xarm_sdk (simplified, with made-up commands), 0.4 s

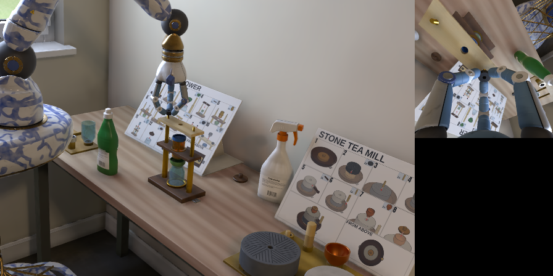R 410 -234 927, 0 0 -100, -33 94 0, 17, tips 0 -16 144, 15 9 144, -14 8 144. Base. Camera -519 -1365 1441, 64 67 -37, 74 -67 8
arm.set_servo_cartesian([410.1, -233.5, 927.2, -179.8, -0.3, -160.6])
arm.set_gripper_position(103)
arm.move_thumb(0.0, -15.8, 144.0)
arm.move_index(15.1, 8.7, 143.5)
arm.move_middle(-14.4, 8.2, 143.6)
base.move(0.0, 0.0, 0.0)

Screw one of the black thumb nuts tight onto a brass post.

arm.set_servo_cartesian([410.0, -233.3, 918.9, -179.8, -0.3, -160.6])
arm.set_gripper_position(14)
arm.move_thumb(0.0, -7.2, 140.1)
arm.move_index(2.5, 1.9, 136.7)
arm.move_middle(-4.1, 1.1, 137.4)
base.move(-0.1, -0.2, 0.0)
